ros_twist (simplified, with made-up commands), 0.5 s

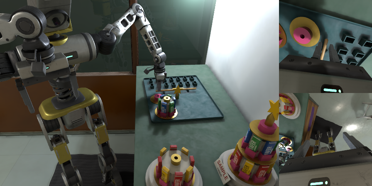R 389 -108 1220, 0 0 -100, 0 -100 0, 110. L 80 539 864, 0 0 -100, -86 51 0, 24. Base. Camera 887 -159 1525, -69 47 -55, 57 82 -2

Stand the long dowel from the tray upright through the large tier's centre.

right_twist: {linear: {x: 0.000, y: 0.000, z: 0.000}, angular: {x: 0.00, y: 0.00, z: 0.00}}
right_gripper: {position: 0.110}
left_twist: {linear: {x: -0.001, y: -0.001, z: -0.035}, angular: {x: 0.00, y: 0.00, z: 0.00}}
left_gripper: {position: 0.024}
cmd_vel: {linear: {x: 0.000, y: 0.000}, angular: {z: 0.000}}
